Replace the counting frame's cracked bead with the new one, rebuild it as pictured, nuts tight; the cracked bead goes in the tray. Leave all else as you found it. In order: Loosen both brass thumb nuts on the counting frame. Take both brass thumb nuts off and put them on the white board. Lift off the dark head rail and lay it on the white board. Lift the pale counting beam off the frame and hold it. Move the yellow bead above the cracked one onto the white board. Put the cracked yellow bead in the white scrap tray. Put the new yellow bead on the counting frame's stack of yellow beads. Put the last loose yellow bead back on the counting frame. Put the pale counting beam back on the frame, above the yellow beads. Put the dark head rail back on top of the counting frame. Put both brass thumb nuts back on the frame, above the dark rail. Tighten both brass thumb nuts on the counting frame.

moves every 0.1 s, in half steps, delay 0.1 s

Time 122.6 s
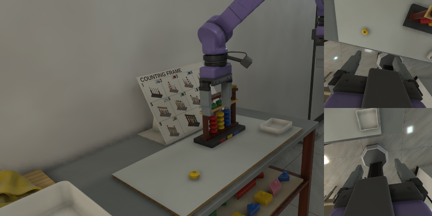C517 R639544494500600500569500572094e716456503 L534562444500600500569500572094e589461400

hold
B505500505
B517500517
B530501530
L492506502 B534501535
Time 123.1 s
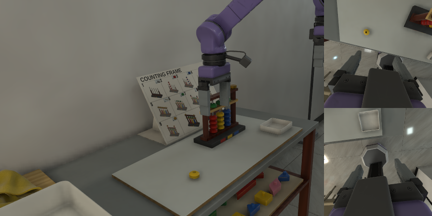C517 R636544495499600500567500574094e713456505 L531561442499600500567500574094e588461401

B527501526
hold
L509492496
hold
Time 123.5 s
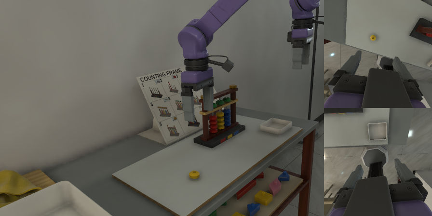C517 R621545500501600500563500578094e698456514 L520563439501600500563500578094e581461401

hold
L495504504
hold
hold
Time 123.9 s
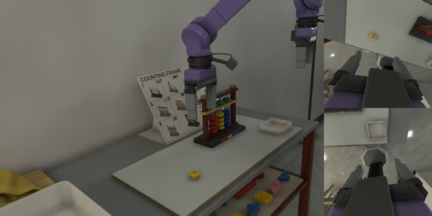C517 R623544499500600500563500578094e699456514 L522562439500600500563500578094e581461401

hold
hold
hold
hold
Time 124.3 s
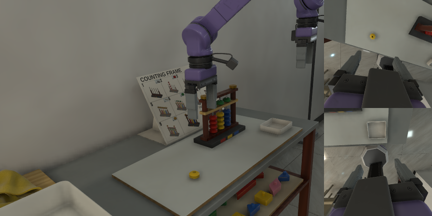C517 R624544499500600500563500578094e699456514 L522561439500600500563500578094e581461401

R476506511500508500460e477508517 L503492525500500500460
R454512520500518500460e454518533 L511484552500500500460
R424520536500532500471e423524538 L518476589500504500460
R400526547500540500500e405522525 L519476610500514500480
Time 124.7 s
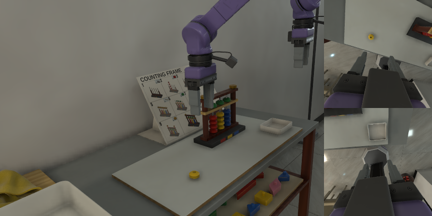C517 R620545500500600500566500575049e696456516 L523560443500600500563500578054e582461402

R386530554500546500500e393520508 L518480604500540500500
R381530552501548502500e389522495 L516488585500570500500
R379530553501550502500 L514494567500592500500
R379530553501550502500 L511498557502604499500
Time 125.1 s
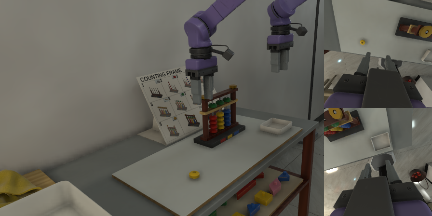C517 R603549508501600500582499557044e681460518 L526557459500600500578500562044e582463409

R378532555501550502500 L510500555502608499500
R378532555501548502500 L509502556500610500500
R380532554501548502500 L511502557500610500500
R383530551502548504500 L509502556500608500500
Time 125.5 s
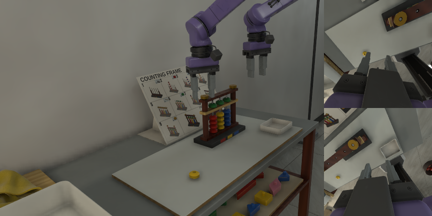C517 R584554517501600499594499533044e663466516 L527557467500600500600500509044e576467409

R396526547502542504500 L510504555500608500500
R414520538502534504500 L510504555500608500500
R441512525501522502500 L511504557502608499500
L511502557502608499500
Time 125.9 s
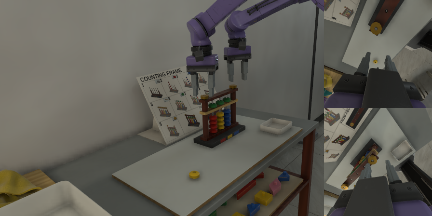C517 R569558524501600499599499512044e649476513 L529558476500600499588500452044e571472410

L510502555502608499500
R496500502 L510502555501608502500
L510502555501608502500
L510502555501608502500
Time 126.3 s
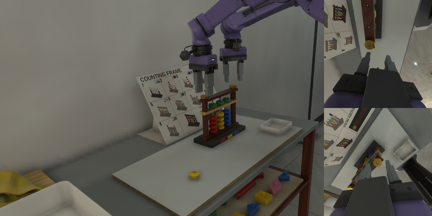C517 R566559525500600500600500508044e645480513 L530558484500600500547499412044e567478413

R500500500 L510502550500598500500
L509502542502584499500
L506502531502558499500
L503502516502534499500
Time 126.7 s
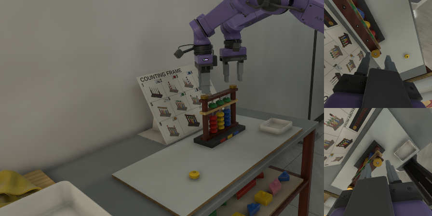C517 R566559525500600500600500508044e645480513 L532559492500600500497500400044e565484417

hold
hold
hold
hold
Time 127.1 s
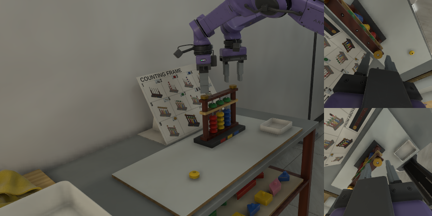C517 R566559525500600500600500508044e645480513 L532559494500600500487500401044e564485418

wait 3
R500512500500502500496 L500512500500500500496
R498526501 L500526500
R498538501 L497536499499500503500
R498540501501500502500 L497538499
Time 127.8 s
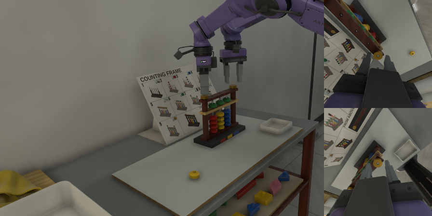C517 R566561525500600500600500508040e645480513 L532561493501600500487500401040e564486418

R500530500 L497528499
hold
hold
hold
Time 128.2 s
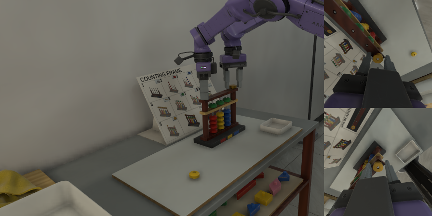C517 R566566525500600500600500508040e644481513 L532565493499600500487500401040e564487419

hold
R498500501500486500460 L500500500500484500460
R500500500500464500500 L500500500500464500500
R500500500502426499500 L500500500500426500500
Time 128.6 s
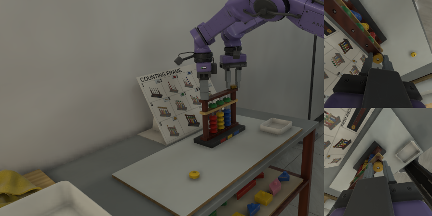C517 R566566525500600500599500511029e644481513 L532565493499600500490500400029e564487419

R500500500502392499500e510518535 L500500500500390500500
R500500500502366499500 L500500500500364500500
R500500500499354498500 L500500500500352500500e527482520
R500500500499350498500 L500500500500348500500
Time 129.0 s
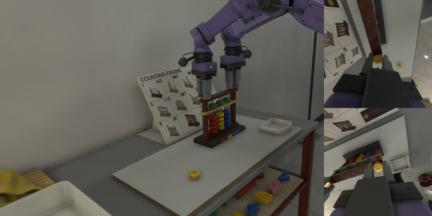C517 R566566525499600501579500561028e645483517 L532565493500600500545500411029e567485422

R500500500499348498500 L500500500501348502500
R500500500500348500500e509532538 L500500500501346502500
R500500500500348500500 L500500500501346502500
R500500500500348500500 L500500500501346502500
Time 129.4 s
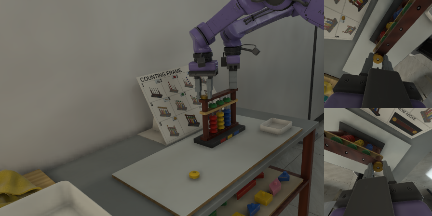C517 R565566525500600500510500600028e646488523 L532565493500600500596500471029e571482425

R500500500500348500500e506536532 L500500500501346502500
R500500500502348499500 L500498500501348502500
R500500500502348499500e506540531 L500498500501348502500
R501500502500348500500 L500498500501346502500
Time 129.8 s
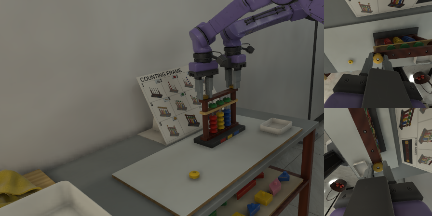C517 R565565525500600500434500576028e648493528 L532565493500600500586500550029e577480429

R501500502500348500500 L498498501501346502500
R501500502500348500500e504540522 L498498501500346500500
R501498502500348500500 L498498501500346500500e522504518
R501498502500348500500 L498498501500346500500e511502508
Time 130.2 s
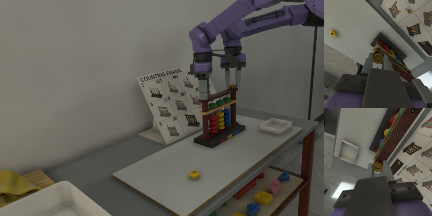C517 R566565525500600500400500504028e648499532 L532565493500600500522500598029e583480434

R501498502500348500500 L498498501501346502500e507500506
R500498500500348500500 L500498500501348502500e503498501
R500498500500354500500 L500498500501354502500e503498501
R500498500500392500500 L499498498501392502500
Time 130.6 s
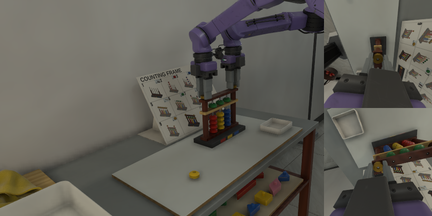C517 R566565525500600500428500430028e649505535 L532565493500600500443500582029e584480435

hold
L500498500500474500500
hold
hold
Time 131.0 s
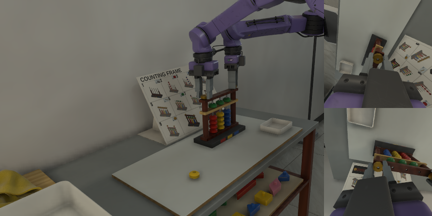C517 R566565525500600500458500409028e649508536 L532565493500600500417500556029e584480435

hold
R500500500500522500514 L500498500500524500515
R500500500500550500512 L500498500500550500511
R500500500500590500500 L500500500500590500500
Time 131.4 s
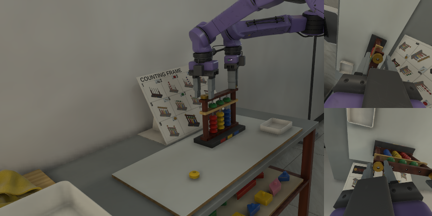C517 R566565525500600500455500411043e649508536 L532565494500600500420500560042e584480435

R500500500500622500500e500470491 L499502498500620500500
R500500500500642500500 L500502500500642500500
R499498498500652500500 L500500500500652500500
R500498500500654500500e497464484 L500500500498656501500
